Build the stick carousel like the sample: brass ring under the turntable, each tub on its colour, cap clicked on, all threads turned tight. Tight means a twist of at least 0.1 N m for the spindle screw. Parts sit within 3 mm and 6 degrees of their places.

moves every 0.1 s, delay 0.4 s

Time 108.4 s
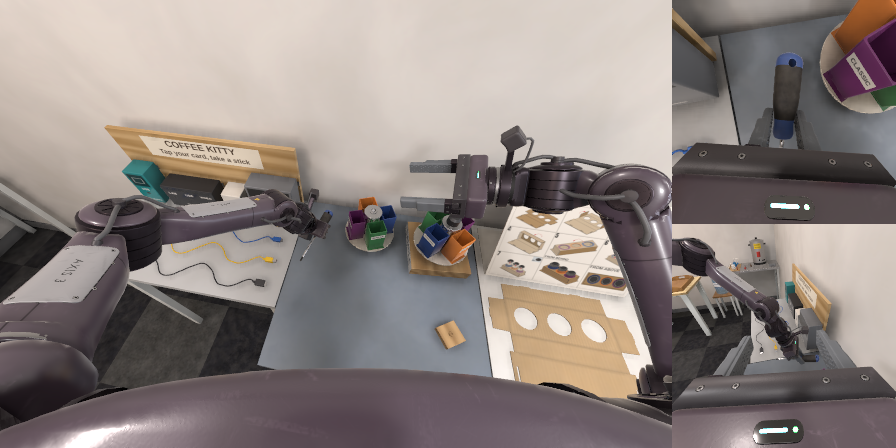C555 R532588336410535528529497596082e614593251 L488674369526585545587500450028e418575297

R485525530498486485490e471465559 L513472497509516491500
R486524530499486485500e470454555 L513470496508517490500
R488524530500488485495e465449550 L513469496508517489500
R491521525500490486500e460453542 L514466494508519488500
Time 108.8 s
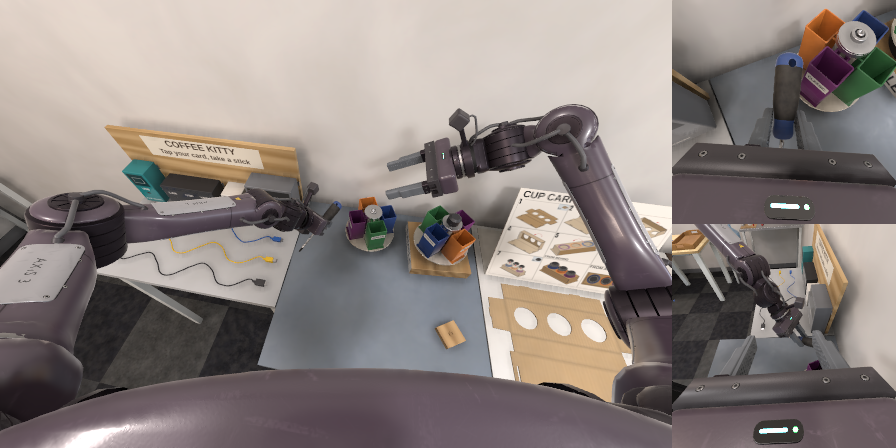C555 R527599350416554509509498600072e607583276 L494661369547574548572500430028e410571295

R493516520501492489500e458462533 L516462493508522486500
R497509512501495493500e468476520 L517461493507522484500
R500503504 L516462493506521484500
L513469493504517487500
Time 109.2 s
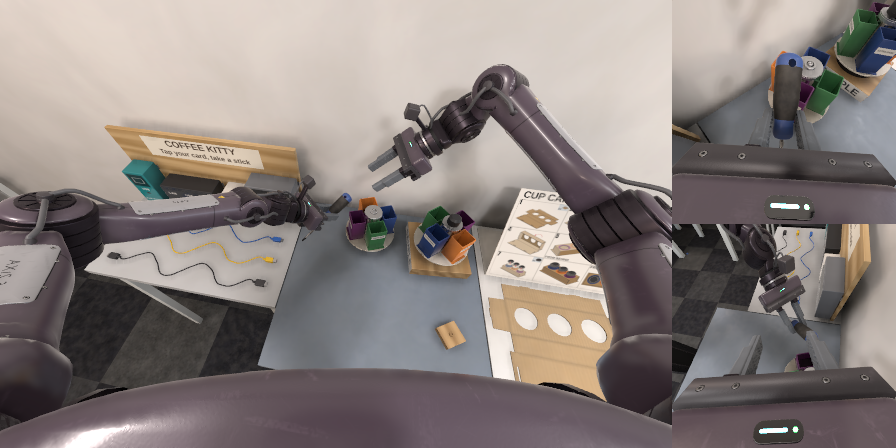C555 R522609361427568493491500600057e597568293 L500650367567561542554499416028e406568293

L510477494502512491500
L506488495501507495500
L502495498
hold
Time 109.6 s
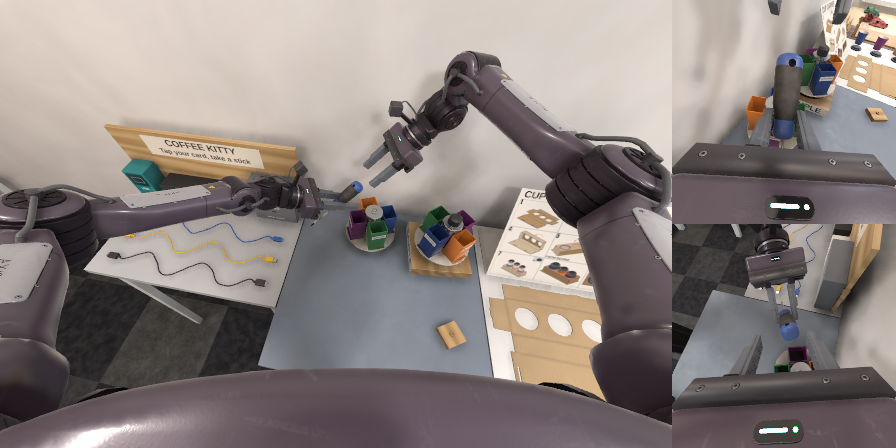C555 R521612366434574490485500599057e587557301 L507632365590538520522500402028e406567293

hold
hold
hold
R500499497
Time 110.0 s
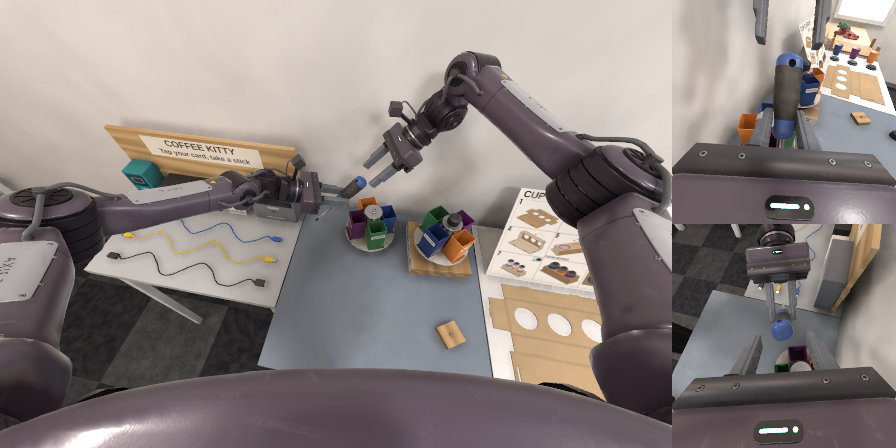C555 R521612366434574490485500599057e586557301 L508629364593534514515500401028e406567294

R500498495 L501499498
hold
R500499496
hold
hold
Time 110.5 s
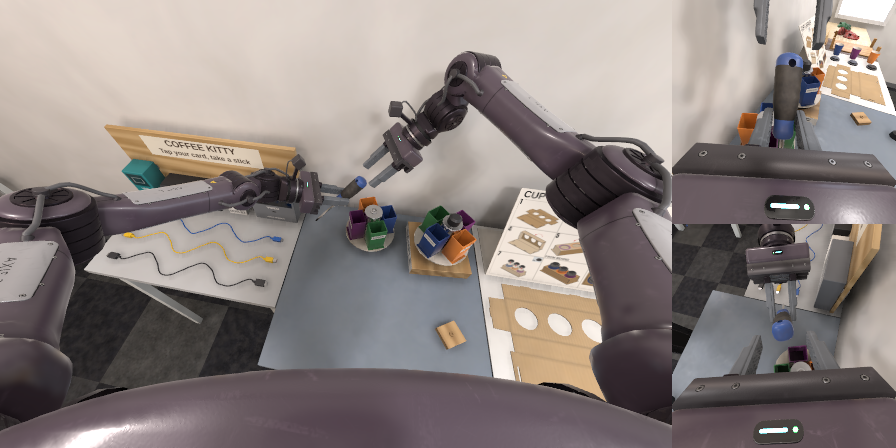C555 R521612366434574490485500599057e587558301 L509629364593534515516500401028e406567294

R492507496
R484515495501500499491e493503503
R480520494e494501502
R480520495501500500486e493500503
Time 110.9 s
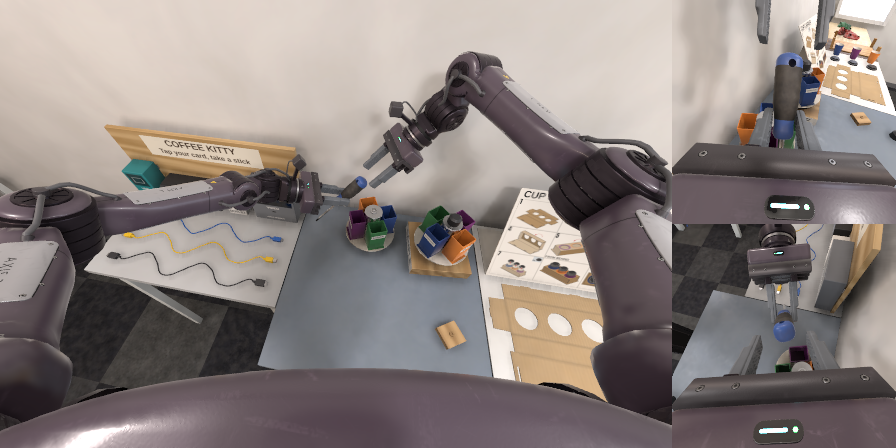C555 R521612366434574490485500599057e587558301 L509629364593534515516500401028e406567294

R484517495e493500503
R489512496e493499503
R494506497e493500503 L500499499
Re494499503
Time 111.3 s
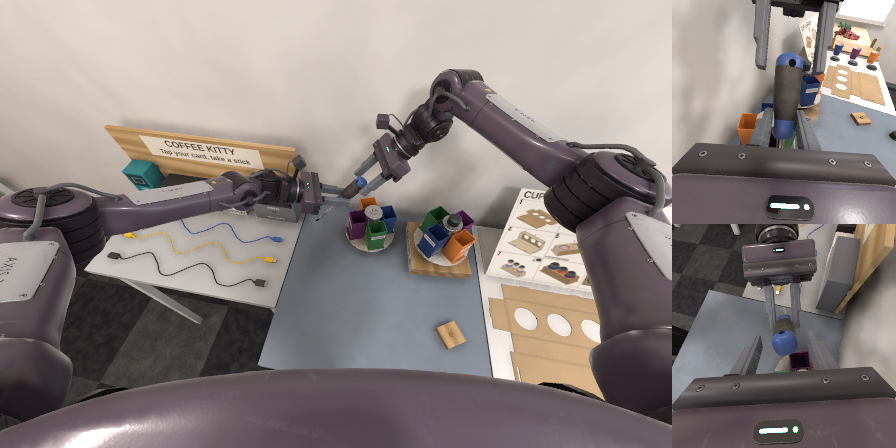C555 R514620364435575490485499599046e587559301 L509630364593534515516500401028e407567294

hold
R500498498500500500460
R500499498500500500460
R500499498500500500460
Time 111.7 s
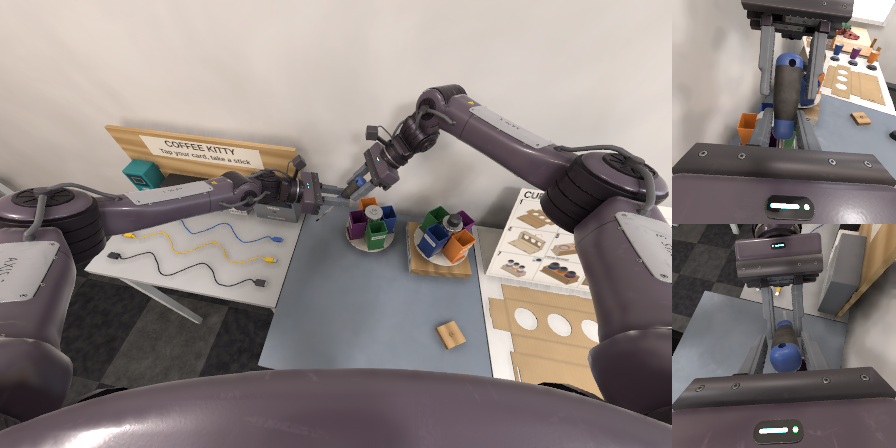C555 R510624364435575490485499599043e586559301 L509630364593534515516500401028e407567294

hold
R500499498500500500460
hold
hold
hold
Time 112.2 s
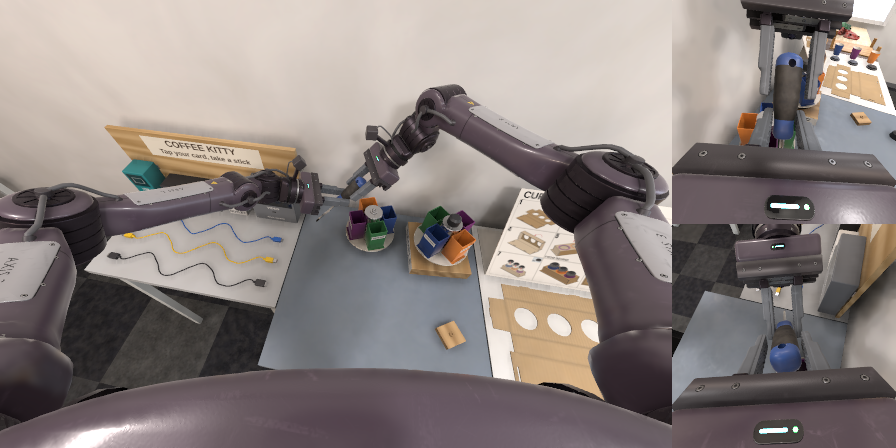C555 R511624364435575490485499599039e586559301 L509630364593534515516500401028e407567294

hold
hold
L500499499500500500524
hold
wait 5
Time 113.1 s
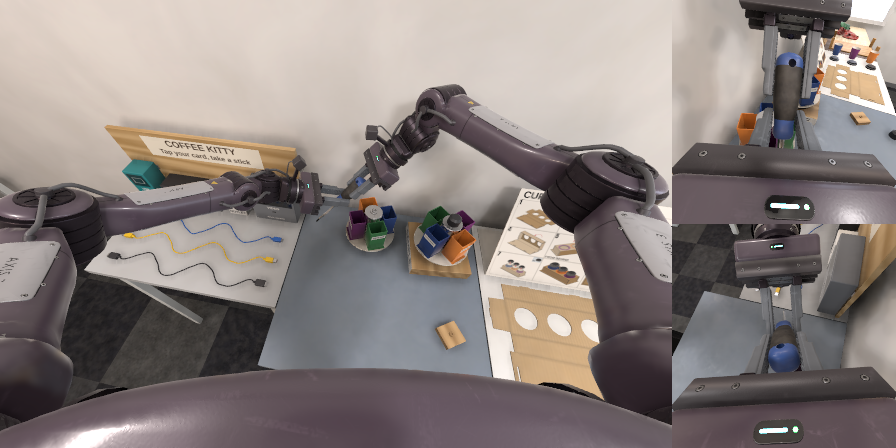C555 R510624364435575491485499599033e586559301 L509630364593534514515500401028e407567294

hold
L493497497
L479492495
R504497500501501496500 L471488495
R510495505502502489500e491481506 L472488494
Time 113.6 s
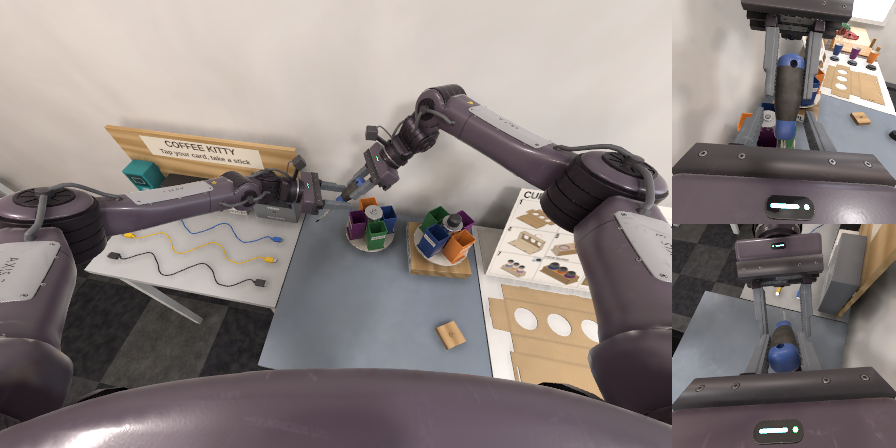C555 R510624364435575490485500599033e586559301 L509630364593534514515500401052e407567294

R518493510502503480500e481466510 L480491495
R526491514503504473500e470457512 L491496497e498497500
R532489517503504469500e458454511
R534489517503504468500e445460509
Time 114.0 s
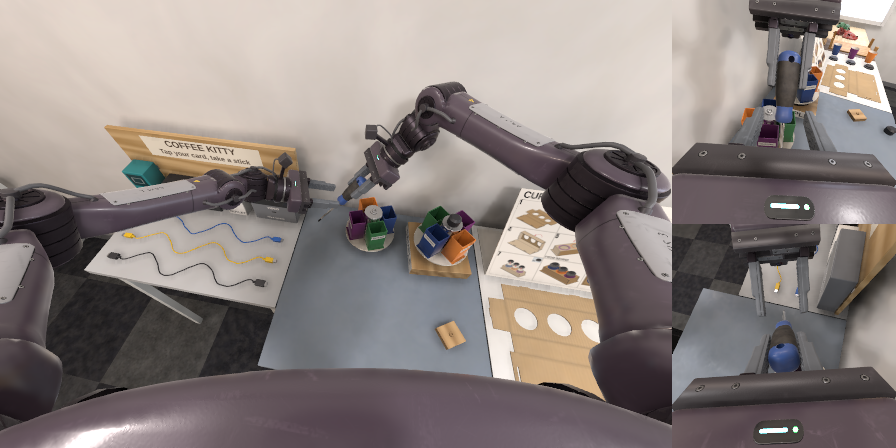C555 R512624365438578492486499599033e586559301 L500627363593534514515500401052e401565291

R529492515503504473500e445477506
R521496510502503480500e455492503
R513500504501502488500
hold
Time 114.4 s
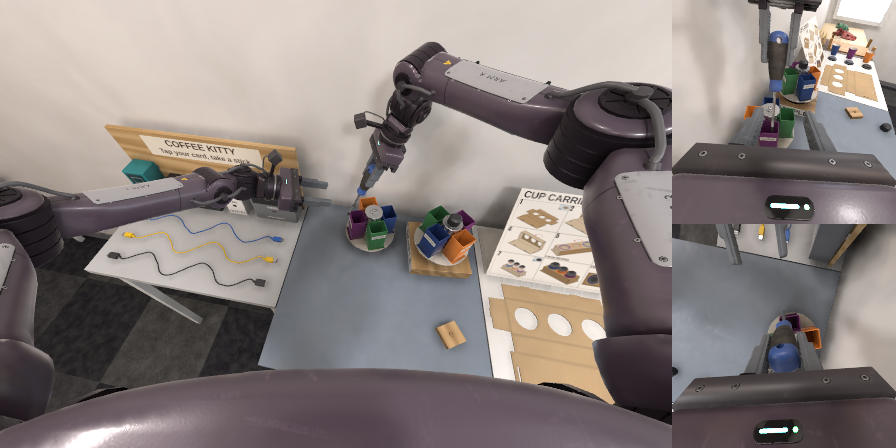C555 R524620372474597497491500600033e576541305 L496625362593534514515500401052e398562289

R503501497500500499500
hold
hold
hold
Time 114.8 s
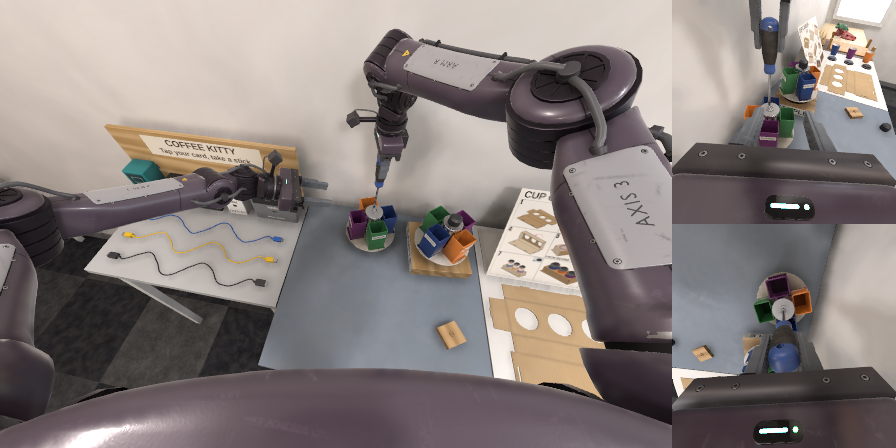C555 R532618377500600500495500600033e560534307 L496625362593534514515500401052e399562289

hold
hold
R502500496
hold
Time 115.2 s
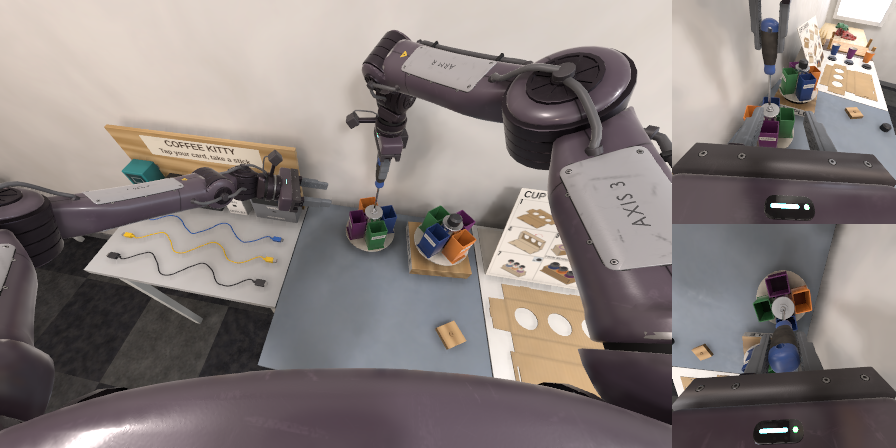C555 R531619377500600500495500600033e558534307 L496625362593534514515500401052e398562289

hold
hold
R500501497
R500504496500500501500
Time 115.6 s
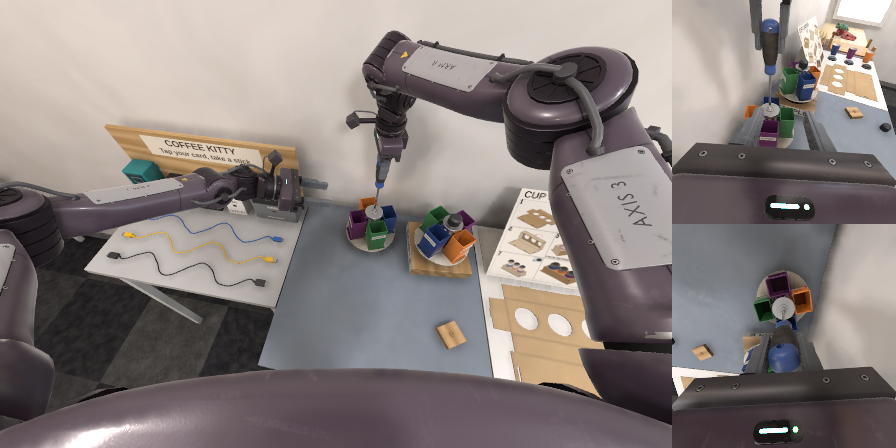C555 R532619376500600500495500600033e559534307 L496625362593534514515500401052e398562289

R501506496
R502506497500504500500
R501504497500522500500
R501502497500542500500
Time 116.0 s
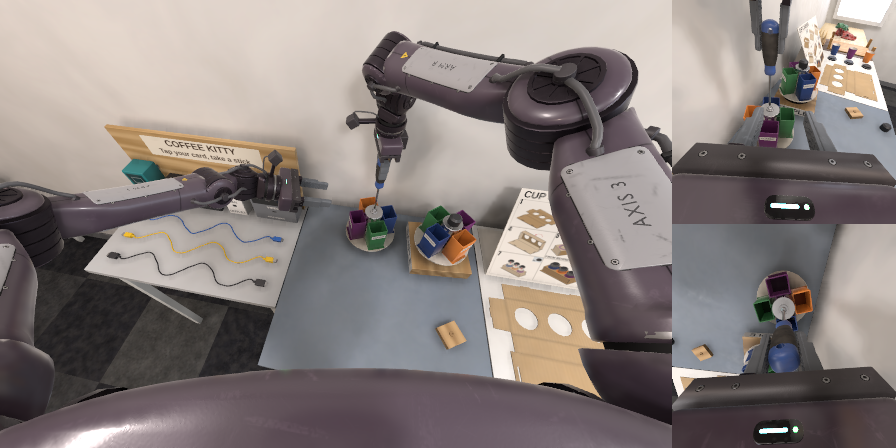C555 R531620376500600500495500600033e559534307 L496625362593534514515500401052e398562289

R501502498500552501500e496506501
R502502498500554501500
R501502497500553500500e496505501
R501502497500554500500e496504501
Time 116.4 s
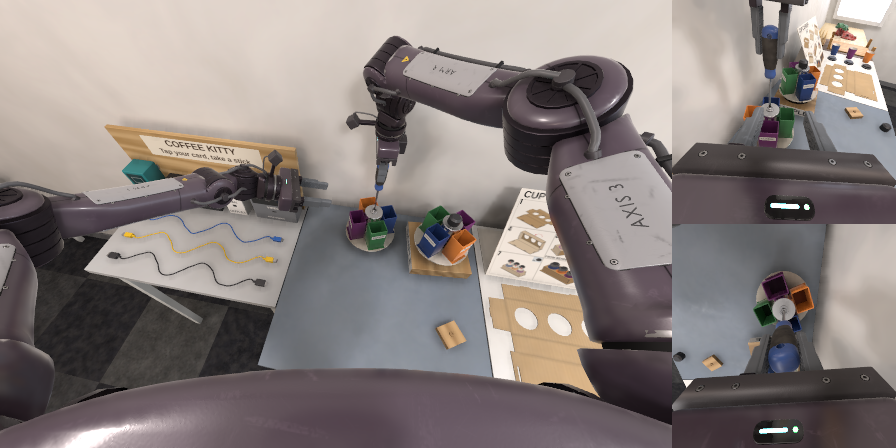C555 R531621376500600500518500598033e559536307 L496625362593534514515500401052e398562289

R501502497500554501500e496502500
R501502497500554501500
R501502497500554500500e495506501
R501502498500554501500e495503501
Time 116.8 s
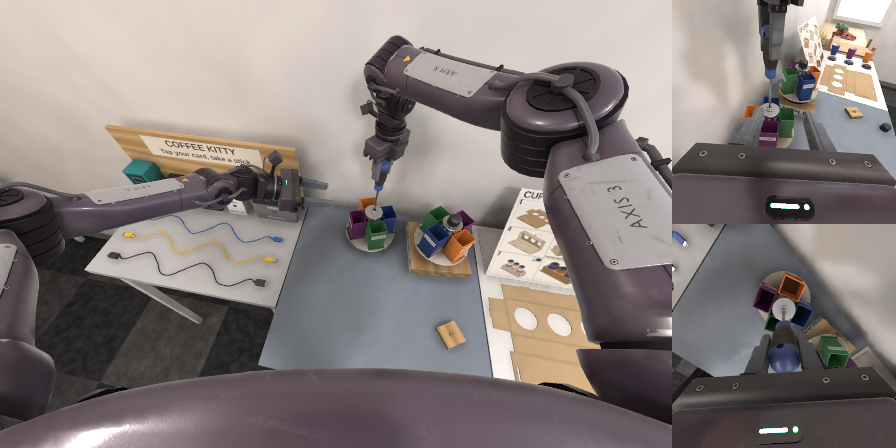C555 R532622376500600501589499547033e560538308 L496625362593534514515500401052e399562290

R501502498500554501500e494503501
R501502497500554500500e494502500
R501503497501553500500
R500503497500553500500e494506501
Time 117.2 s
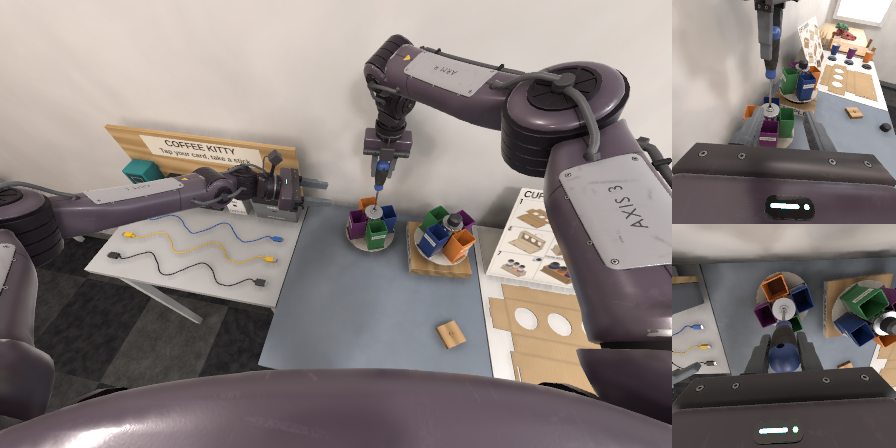C555 R532622376501600501597500477033e560538308 L496625362593534514515500401052e398562289

R501503498500554500500e492503501
R501503498500554500500e495503501
R501503498500554500500e495505501
R501503498500554500500e495505501
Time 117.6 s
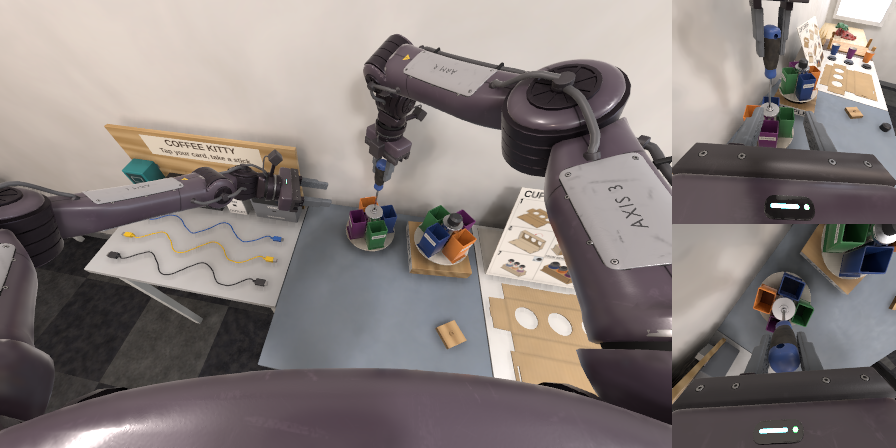C555 R532621376501600500551500414033e560537308 L496625362593534514515500401052e398562290

R501503497501554500500e497506501
R501503497501554500500e497503500
R502503498500554501500e495503500
R501503498500554500500e495505501
